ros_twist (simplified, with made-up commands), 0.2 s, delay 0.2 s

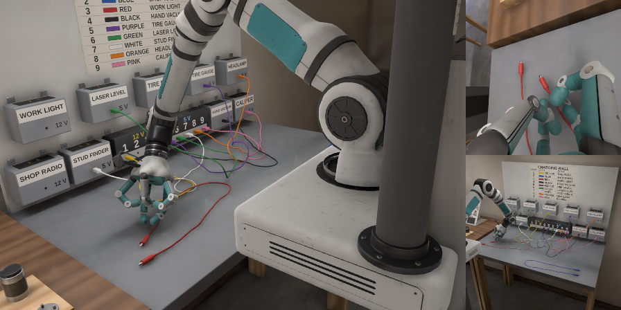R 545 93 53, -28 56 -78, 35 -69 -63, 30, tips 0 28 101, 25 -8 108, 12 16 147, -12 16 147, -25 -8 109. Base. Camera -162 593 526, 60 -71 -36, -78 -63 -5

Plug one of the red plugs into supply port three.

twist: {linear: {x: -0.008, y: 0.022, z: -0.067}, angular: {x: 0.00, y: 0.00, z: 0.00}}
gripper: {position: 0.029}
thumb: {thumb_x: 0.000, thumb_y: 0.000, thumb_z: 0.000}
index: {index_x: 0.000, index_y: 0.000, index_z: 0.000}
middle: {middle_x: 0.000, middle_y: 0.000, middle_z: 0.000}
ring: {ring_x: 0.000, ring_y: 0.000, ring_z: 0.000}
little: {little_x: 0.000, little_y: 0.000, little_z: 0.000}
cmd_vel: {linear: {x: 0.000, y: 0.000}, angular: {z: 0.00}}
